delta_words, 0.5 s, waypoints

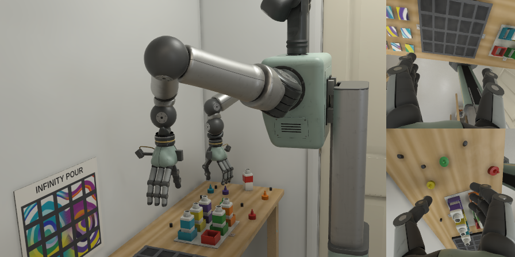R 79 600 1806, 1 100 -1, 78 -1 -62, 75, tips 0 -47 145, 23 46 147, 0 46 147, -23 46 146. L -95 450 1245, 0 100 0, 37 0 93, 126, tips 0 76 145, 23 -74 147, 0 -74 147, -23 -74 147. Base. Camera 1575, -1 20 98, 100 4 0

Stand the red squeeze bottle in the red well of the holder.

R right 98 up 6 away 164 cw 28 open 1t500500500i500500500m500500500r500500500 L right 0 B500500500
